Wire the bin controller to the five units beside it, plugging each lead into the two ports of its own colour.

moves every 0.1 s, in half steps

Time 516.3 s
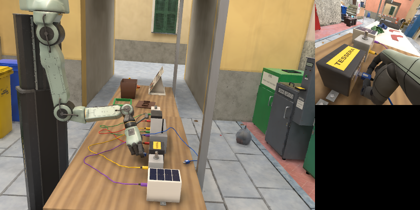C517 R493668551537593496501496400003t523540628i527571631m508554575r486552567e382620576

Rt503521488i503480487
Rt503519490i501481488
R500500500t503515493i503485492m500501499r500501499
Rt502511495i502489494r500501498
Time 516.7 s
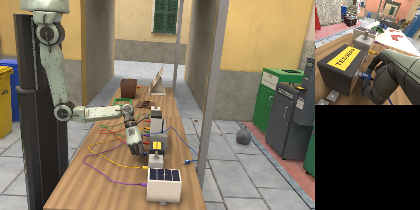C517 R493668551537593496501495400003t524541628i527571631m508554575r486552567e382620576

Rr500501499
Rt502513494i500486492m500500501
Rt502510495i501490494
R504500500t502511495r500500501
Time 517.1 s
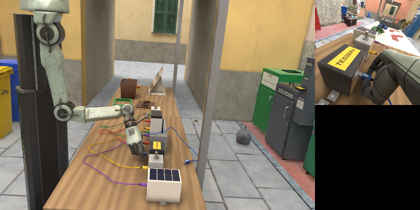C517 R493668551537593496501495400004t523540628i524571630m508555575r486553566e382620576

R509500500500502500500i502489494r500499501
R513500500500504500500t502514494i502487493
R516500500t503517492i503484491
R516500500500502500500t504519490i504482489m500499500
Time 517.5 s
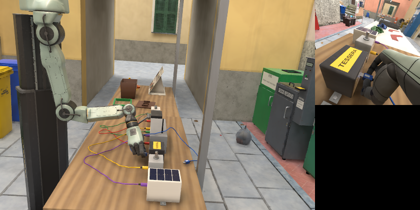C517 R495668551536593495499495400004t523540628i524571631m508555575r486552567e385620576

R516500500500502500500t504522488i504480487
R516498500500502500500t504524486i505478485
R518498500500504500500t504525485i505477484
Rt505525486i505476484
